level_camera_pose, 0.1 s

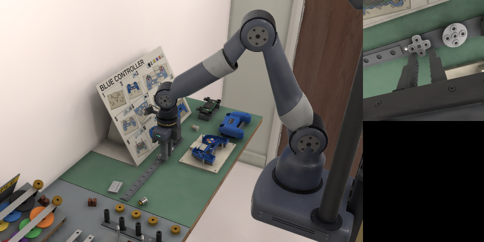R -19 834 1176, 1 100 0, 44 0 90, 20. Base. Camera 858, 2 51 86, 100 -4 0
R495708544501600500544500590020 B500500500

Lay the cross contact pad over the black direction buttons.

R495709544
